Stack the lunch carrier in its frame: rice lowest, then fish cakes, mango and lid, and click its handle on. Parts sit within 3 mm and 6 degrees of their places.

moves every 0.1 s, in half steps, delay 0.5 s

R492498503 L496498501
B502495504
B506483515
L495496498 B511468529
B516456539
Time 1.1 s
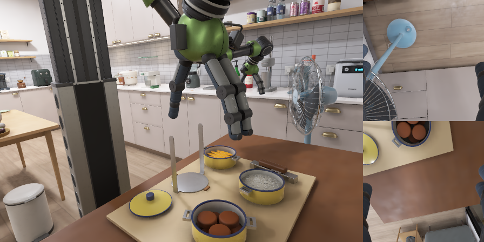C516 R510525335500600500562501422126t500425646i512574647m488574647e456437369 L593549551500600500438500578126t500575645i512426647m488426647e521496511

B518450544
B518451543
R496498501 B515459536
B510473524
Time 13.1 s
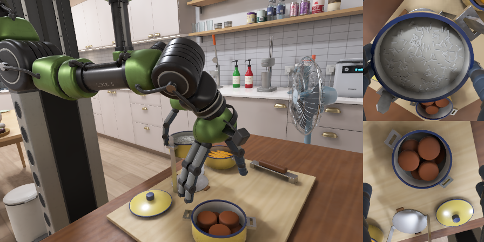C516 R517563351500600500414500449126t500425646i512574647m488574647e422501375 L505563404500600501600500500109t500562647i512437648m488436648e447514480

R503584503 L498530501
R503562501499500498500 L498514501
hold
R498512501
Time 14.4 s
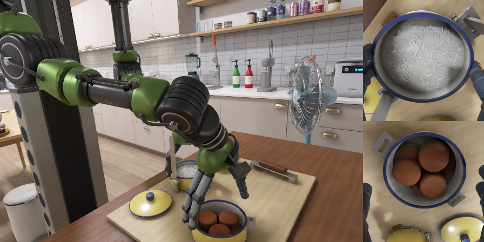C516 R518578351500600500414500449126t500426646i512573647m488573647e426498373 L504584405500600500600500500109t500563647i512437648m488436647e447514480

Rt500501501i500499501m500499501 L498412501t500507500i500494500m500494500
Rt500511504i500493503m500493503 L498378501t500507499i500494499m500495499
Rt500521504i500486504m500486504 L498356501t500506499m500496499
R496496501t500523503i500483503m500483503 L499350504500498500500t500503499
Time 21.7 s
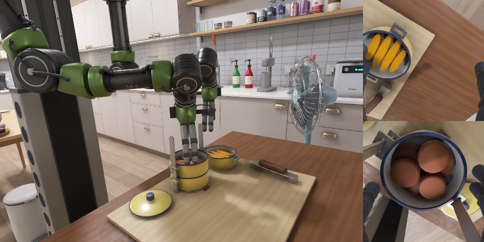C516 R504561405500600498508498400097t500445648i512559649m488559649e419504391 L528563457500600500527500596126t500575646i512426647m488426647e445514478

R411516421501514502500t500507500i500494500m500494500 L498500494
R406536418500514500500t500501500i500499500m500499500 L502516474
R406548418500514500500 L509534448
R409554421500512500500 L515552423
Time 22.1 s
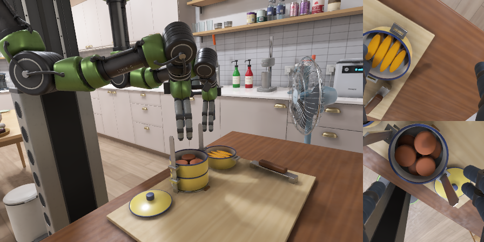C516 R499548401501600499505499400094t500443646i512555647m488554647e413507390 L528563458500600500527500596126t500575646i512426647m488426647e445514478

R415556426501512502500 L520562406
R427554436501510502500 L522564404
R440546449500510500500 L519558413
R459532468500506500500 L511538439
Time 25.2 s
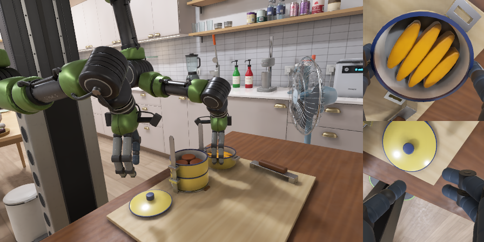C516 R469563374500600500490500401038t500473644i512528646m488528646e387514388 L532585436500600500527500596109t500562647i512436648m488437647e459513469

L514342468500576500500
R497500499 L503344459500584500500
L480356448500590500500
L457374439499592498500
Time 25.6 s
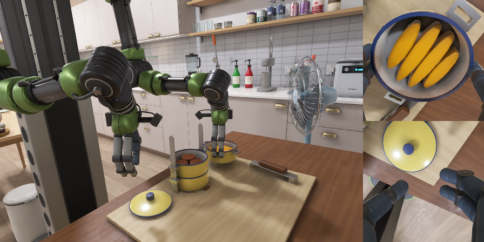C516 R469563374500600500490500401040t500471645i512529646m488528646e387514388 L534575435500600500536500593109t500562647i512436647m488437647e458514470

L428400428499594498500
L405426421499592498500
L384456417500588500500
L377482420500582500500
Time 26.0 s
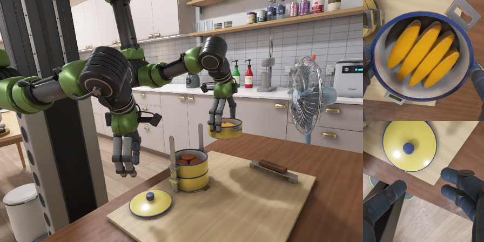C516 R469563374500600500490500401042t500470645i512529647m488529647e387514388 L536548428499600500575501567109t500562647i512436647m488437647e458514469

L381510427500572500500
L394532439499560503500
L427554460499540503500
L459568478499522503500
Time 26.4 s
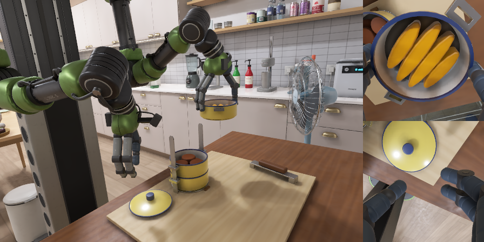C516 R469563374500600500490500401042t500470645i512529647m488529647e387514388 L523534416500600500598500522109t500562647i512436647m488437647e454514471

L483568493
L494558500
L496536501
hold
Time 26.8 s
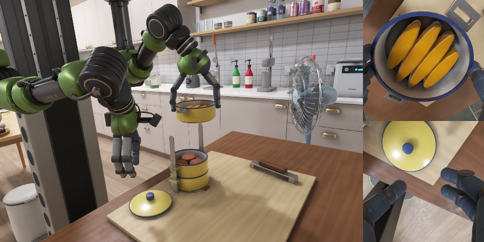C516 R469563374500600500490500401042t500470645i512529647m488529647e387514388 L506538406500600500599500486109t500562647i512436647m488437647e449514477

hold
hold
hold
hold
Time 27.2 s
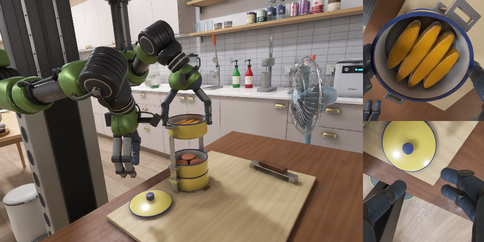C516 R469563374500600500490500401042t500470645i512529647m488529647e387514388 L505547405500600500598500482109t500562647i512436647m488437647e447514480

hold
L499498503
hold
L499498503
L499498503
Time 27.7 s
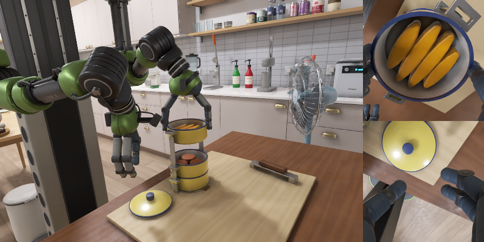C516 R469563374500600500490500401042t500470645i512529647m488529647e387514388 L505549405499600500598500483109t500562647i512436647m488437647e447514481

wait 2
L498500501i500521503m500517502
L497502499
L497506499
L497508499
L498512501
L498510501
hold
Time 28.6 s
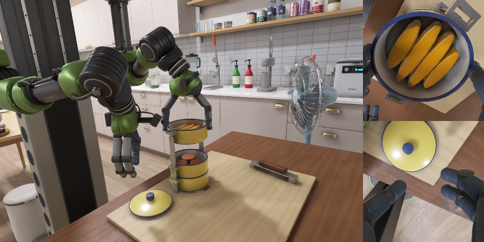C516 R469563374500600500490500401042t500470645i512529647m488529647e387514388 L505549405499600500598501483109t500562647i512436647m488436647e446514481

L498502501
hold
hold
hold
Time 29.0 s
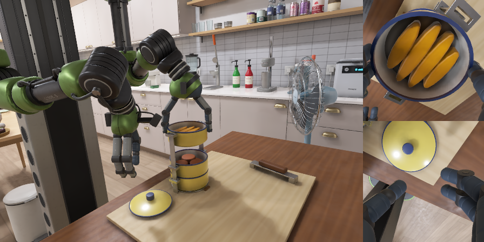C516 R469563374500600500490500401042t500470645i512529647m488529647e387514388 L505551405499600500598501483109t500562647i512436647m488436647e446514481

R507518508 L498522501
R517540518 L498546501
R526562525 L499564503
R531574529 L499562503
R531574529 L499550503
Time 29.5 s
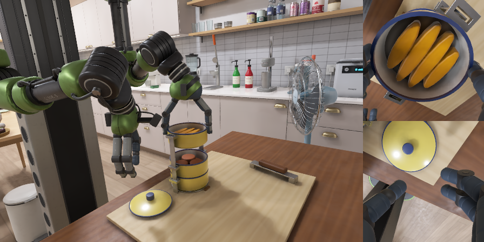C516 R469563374500600500490500401042t500470645i512529647m488529647e387514388 L505552404499600500598500483109t500562647i512436647m488436647e446514481

R529566528 L498534501
R519546519
hold
hold
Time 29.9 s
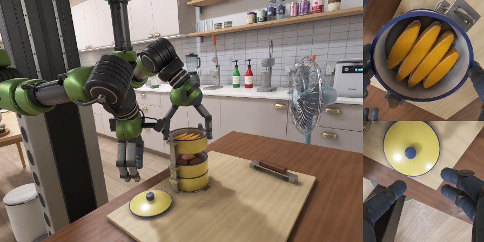C516 R473571377500600500490500401042t500470645i512529647m488529647e390513388 L505560405499600500598501483109t500562647i512436647m488436647e446514482

hold
hold
R499520503t500504500i500495500m500495500 Lt500484502i500516502m500513501
R499540503498500501500t500509500i500490500m500490500 Lt500495501i500505501m500504501
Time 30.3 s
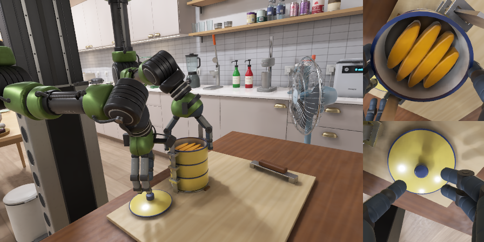C516 R477579380500600500490500401042t500470645i512529647m488529647e393513388 L505564404500600500598500483109t500562647i512436647m488436647e445514483

R499546503t500512500i500487500m500488500 Lt500501500i500499500m500499500
R499538503t500512500i500487500m500487500 L498496501t500502500i500498500m500498500
Rt500501499i500498499m500498499 L498480501t500503500i500497500m500497500
R496510501t500505498i500495498m500495498 L498462501t500499500i500501500m500501500
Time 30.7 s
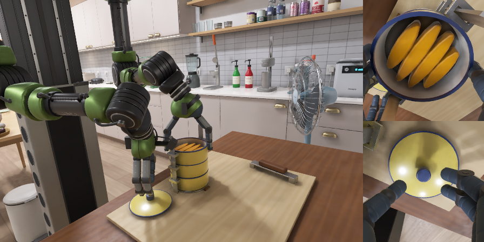C516 R477581380500600500490500401041t500471645i512528647m488528647e393513388 L505564404500600500598500483109t500562647i512436647m488436647e445514483

Rt500509496i500492497m500492497 L498444501t500493501i500506501m500506501
Rt500513496i500489497m500489497 L501434504t500487502i500510502m500511502
R498500501i500491497 L522430509501498502500t500500499i500501499m500502500
L550432516501496504500t500496498i500506499m500507499
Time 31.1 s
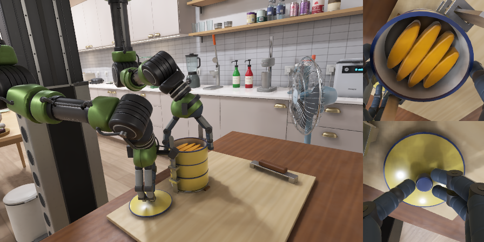C516 R477587380500600500490500401017t500482645i512516647m488516646e395512387 L505563405500600500598500483116t500565646i512433647m488433647e445514483

Rm500492497 L583438526501494504500t500494498i500507498m500508498
R500498500 L610448536502492506500t500491499i500510499m500509499
R498484501 L631462543503488503500t500489500i500511500m500511500
R497464503 L646476549503486503500t500488500i500512500m500512500
